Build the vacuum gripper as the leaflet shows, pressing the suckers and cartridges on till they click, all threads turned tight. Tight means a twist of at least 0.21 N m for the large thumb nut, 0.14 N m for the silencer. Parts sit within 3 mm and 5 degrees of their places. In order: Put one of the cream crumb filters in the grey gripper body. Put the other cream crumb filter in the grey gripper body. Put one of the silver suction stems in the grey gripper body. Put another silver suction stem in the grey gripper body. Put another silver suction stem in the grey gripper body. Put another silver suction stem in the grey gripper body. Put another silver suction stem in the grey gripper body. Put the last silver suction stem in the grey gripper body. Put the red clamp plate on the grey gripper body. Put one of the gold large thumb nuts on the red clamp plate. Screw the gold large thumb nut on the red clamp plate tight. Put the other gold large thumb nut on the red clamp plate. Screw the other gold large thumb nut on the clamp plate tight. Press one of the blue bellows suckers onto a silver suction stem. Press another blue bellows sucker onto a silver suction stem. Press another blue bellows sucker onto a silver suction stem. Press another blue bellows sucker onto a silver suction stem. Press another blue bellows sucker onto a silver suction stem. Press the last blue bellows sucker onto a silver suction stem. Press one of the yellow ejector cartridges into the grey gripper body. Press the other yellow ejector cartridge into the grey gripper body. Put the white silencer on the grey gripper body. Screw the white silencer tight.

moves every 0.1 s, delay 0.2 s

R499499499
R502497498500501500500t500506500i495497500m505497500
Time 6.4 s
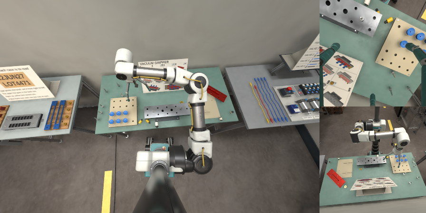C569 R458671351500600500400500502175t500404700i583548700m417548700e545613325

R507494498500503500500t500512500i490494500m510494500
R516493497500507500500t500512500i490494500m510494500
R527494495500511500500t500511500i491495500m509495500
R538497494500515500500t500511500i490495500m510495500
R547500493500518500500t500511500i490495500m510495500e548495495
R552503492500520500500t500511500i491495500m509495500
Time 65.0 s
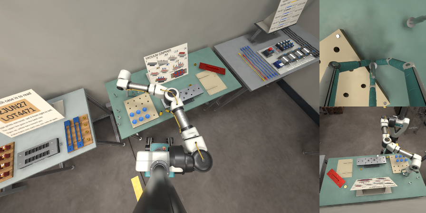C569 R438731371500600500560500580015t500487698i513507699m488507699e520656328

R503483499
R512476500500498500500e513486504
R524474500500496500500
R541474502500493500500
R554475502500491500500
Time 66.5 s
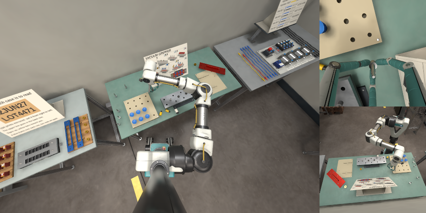C569 R487712374500600500536500593015t500487698i513507699m488507699e569647331

R569489503499489499500
R569490503499489499500
R569491503500488499500e547499477
R569492503500488499500e545498475
R569493504500488499500
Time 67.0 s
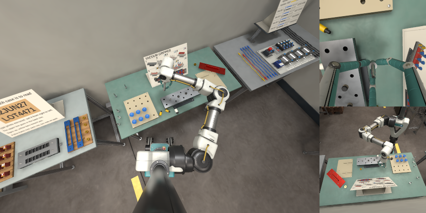C569 R515708376499600500521500598015t500487698i513507699m488507699e591646324

R570494504500489500500
R570496503500489500500
R569498503500489499500
R565501503500489499500
R558504503500490499500e526504477
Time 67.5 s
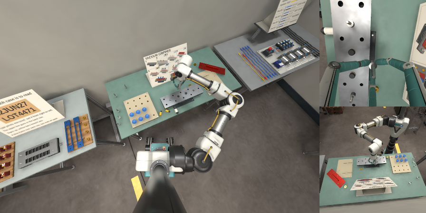C569 R543706378499600500504500600015t500487698i513507699m488507699e608646313

R545508502500493499500e519505483
R530510501500495499500e512504489
R515508500
hold
R501501499
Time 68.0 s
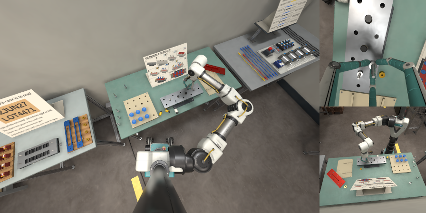C569 R565708379500600500492500600015t500487698i513507699m488507699e617647305

hold
hold
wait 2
Ri488493495m512494495
R497498499
hold
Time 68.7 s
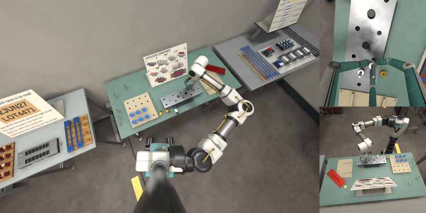C569 R567709380500600500491500600015t500487698i513507699m488507699e618648304

hold
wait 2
R499503499500500501500
R500508499
R500512499501500501500
R500512499
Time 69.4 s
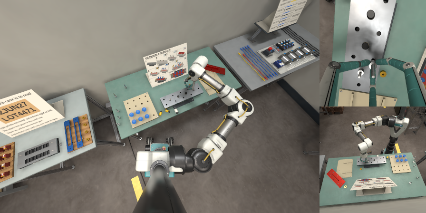C569 R567709380500600500491500600015t500487698i513507698m488507699e618648304

R499512499
R499512499
R499509499
hold
R499500499500500500500
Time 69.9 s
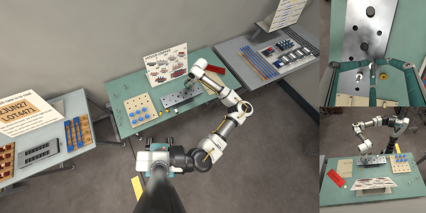C569 R567715380499600501491499600015t500487698i513507698m488507699e619650303

hold
hold
Rt500504499i494497498m506497498
Rt500501500i500500501m500500501
Rt500499500i501500500m499500500
Rt500498500i501501500m499501500
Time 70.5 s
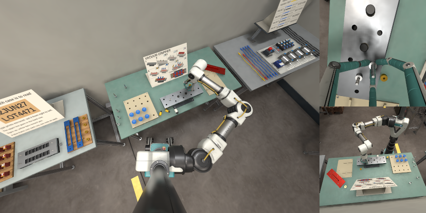C569 R567716380499600501491499600015t500486699i513507699m488507699e619651303

Rt500497500i501501499m498501499
Rt500497500i502501500
Rt500495500i504503500m495503500
Rt500495501
Ri503502501m496502501
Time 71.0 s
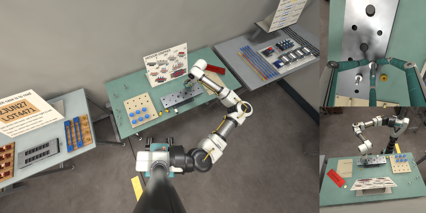C569 R567716380499600501491499600022t500482699i515509699m485509699e619651303

hold
R499495499t500499500
R499488499i501500500
R499478499
R499468499
R498461499
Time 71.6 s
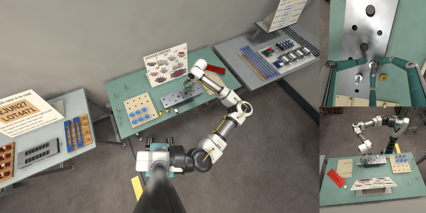C569 R567715380499600501491499600032t500478700i519511700m481511700e619651303

R499454499e497480501
R499455499
R499461498
R499473498
R499484499
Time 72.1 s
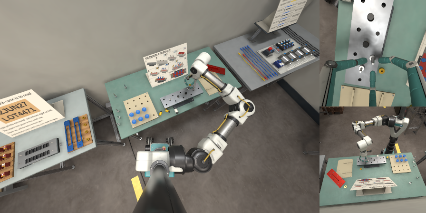C569 R567701380499600501491499600032t500477700i520511700m480511700e618645304

hold
hold
hold
hold
B500500501
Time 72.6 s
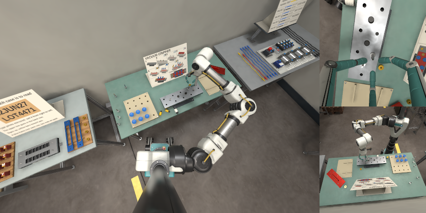C569 R567694380499600501491499600032t500477700i520511700m480511700e617642305

B499504510
B496511527
B493519545
B491524557
B491527562
B491525559
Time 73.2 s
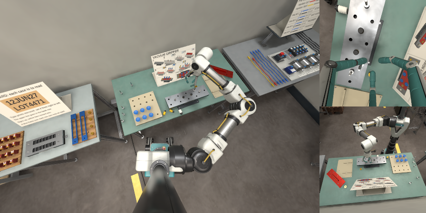C569 R564694380498600501491499600032t500477700i520511700m480511700e616642303

B493520548
B495512532
hold
hold
hold
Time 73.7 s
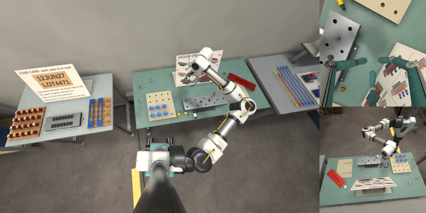C569 R569694380500600500491500600032t500477700i520511700m480511700e621642304

hold
hold
hold
R491493497500501500500t500499500i501501500m499501500 B500500500
R486489494500502500500
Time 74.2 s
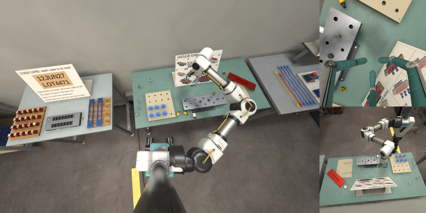C569 R567694380499600501491499600032t500477700i520511700m480511700e617642305

R473487490500505500500
R460489485500507500500
R446492480500510500500
R438496477500511500500
R433499476500512500500e478495518
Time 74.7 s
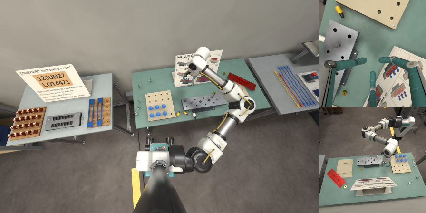C569 R558691377499600501496499600035t500476700i521512700m480512700e615640306

R432502475500512500500e475493519
R432505476499512500500
R432506475499512500500
R433507475499512500500
R433508475500512500500
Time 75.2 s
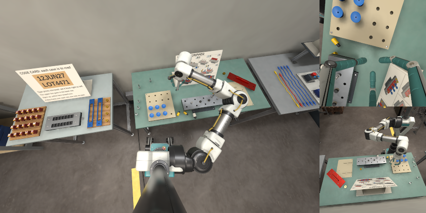C569 R532692368500600501513499599035t500476700i521512700m480512700e606638314

R433509475500512500500e464498520
R433510475500512501500e460498520
R433511476500511501500e457497519
R433511476500511501500
R433512476500511500500
